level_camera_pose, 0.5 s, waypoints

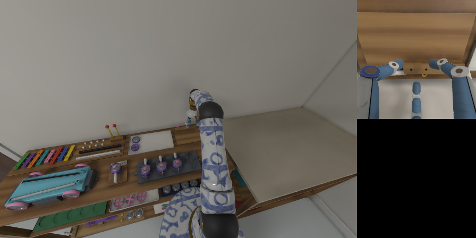R 101 630 652, -2 100 -2, -96 -1 29, 56, tips 0 -36 147, 32 18 147, -31 18 147. Base. Camera 1486, 0 66 75, 100 0 0
R525658413498600498404499529056t500500500i500500500m500500500 B500500500

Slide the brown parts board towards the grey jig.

R525660415498600500404498529056m499500500
